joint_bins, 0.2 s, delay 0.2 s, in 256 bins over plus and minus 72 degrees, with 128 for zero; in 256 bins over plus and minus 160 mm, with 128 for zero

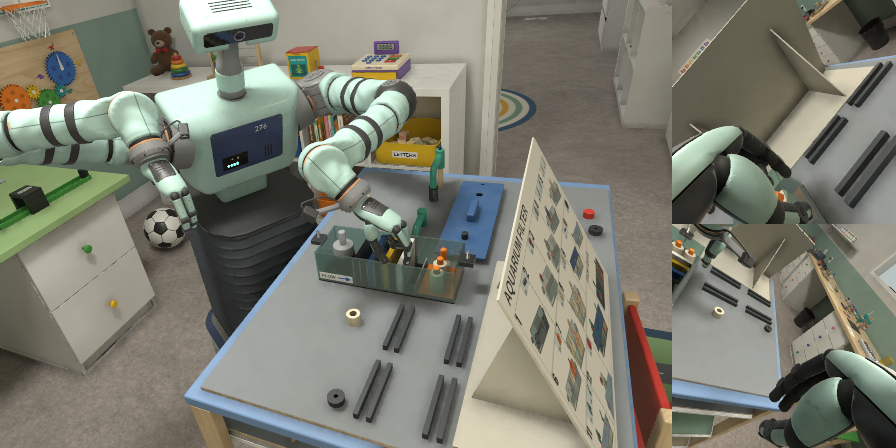R joints 149 103 -104 139 111 -88 92, 462 -251 961, 0 0 -100, 100 0 0, 17, tips 12 24 105, 20 54 105, 5 55 106. L joints 114 31 -81 77 87 -113 134, 689 26 869, 18 9 -98, -87 -44 -20, 17, tips 12 -19 104, 13 -60 105, 5 -36 61. Torso joints 97. Base. Camera 1226 -375 1364, -75 41 -52, 54 84 -11

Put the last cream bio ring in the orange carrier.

128 128 128 128 128 128 128 55 128 128 128 128 128 128 128 128 128 128 119 125 121 123 134 126 53 128 128 128 128 128 128 128 128 128 128 128 128 128
